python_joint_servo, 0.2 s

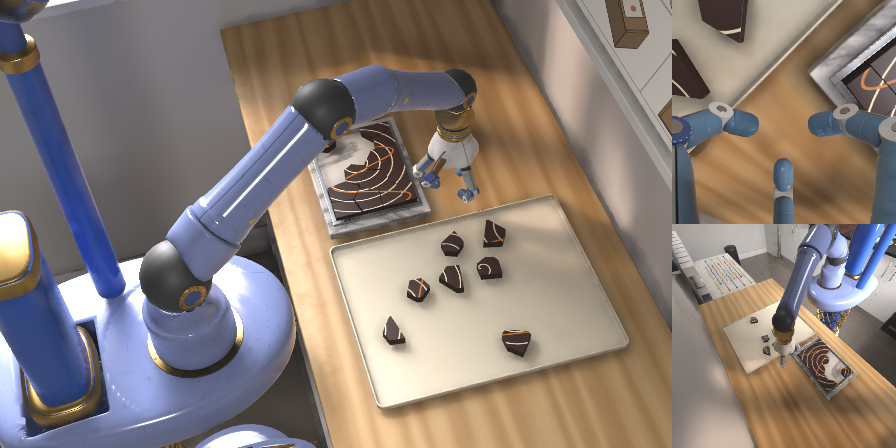R joints -18 54 7 72 -6 55 -78, 594 225 899, -1 2 -100, -24 97 2, 45, tips 0 -31 132, 26 15 133, -27 15 133. Torso joints 577. Base. Camera 118 -1040 2428, 12 63 -77, 96 -28 -8
arm.servo_j([-0.316, 0.941, 0.129, 1.248, -0.101, 0.956, -1.368])
arm.gripper.move(0.045)
arm.move_thumb(0.000, -0.031, 0.132)
arm.move_index(0.026, 0.015, 0.133)
arm.move_middle(-0.027, 0.015, 0.133)
torso.move(0.577)
base.move(0.000, 0.000, 0.000)

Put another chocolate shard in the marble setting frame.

arm.servo_j([-0.246, 0.958, 0.089, 1.219, -0.082, 0.969, -1.318])
arm.move_index(0.027, 0.015, 0.133)
arm.move_middle(-0.027, 0.015, 0.132)
